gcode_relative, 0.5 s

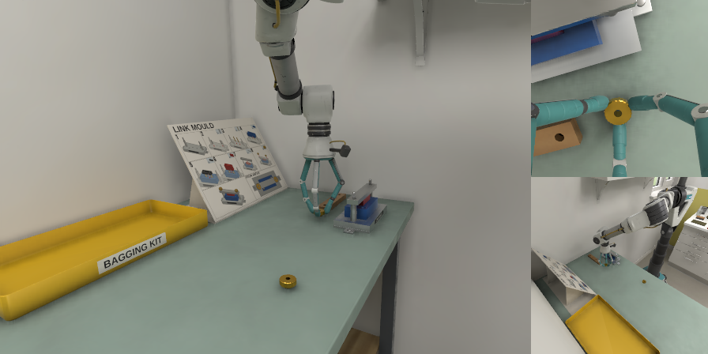R -23 -673 24, 1 0 -100, 86 -51 0, 24, tips 0 -20 198, 15 9 198, -16 10 199. Base. Camera 626 -147 309, -64 -73 -22, -75 66 -4

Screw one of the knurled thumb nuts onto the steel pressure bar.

G91 G1 X-3.8 Y54.7 Z105.3 A0.1 B0.0 C4.5 S9.6
